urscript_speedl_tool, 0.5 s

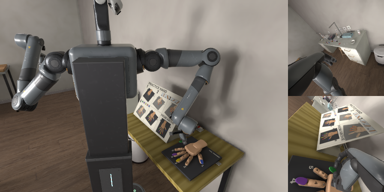R 239 635 744, 18 98 3, 1 -3 100, 2, tips 17 31 108, 25 56 110, 6 44 65, -13 42 57. L -662 275 1028, 0 100 0, 10 0 -99, 96, tips 17 13 122, 29 -106 123, 6 -107 125, -18 -107 121. Base. Camera 716, 0 42 91, 100 0 0

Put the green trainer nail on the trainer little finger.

speedl(in_tool([0.072, -0.013, 0.039, 0.03, -0.02, 0.13]), a=5) # right
rq_move(254) # right
set_thumb([0.000, 0.002, -0.002]) # right
set_index([0.000, -0.002, -0.002]) # right
set_middle([0.000, 0.002, -0.002]) # right
set_ring([0.000, 0.002, -0.002]) # right
speedl(in_tool([0.000, 0.000, 0.000, 0.00, 0.00, 0.00]), a=5) # left
rq_move(0) # left
set_thumb([0.000, 0.000, 0.000]) # left
set_index([0.000, 0.000, 0.000]) # left
set_middle([0.000, 0.000, 0.000]) # left
set_ring([0.000, 0.000, 0.000]) # left
set_base([0.000, 0.000, 0.000])
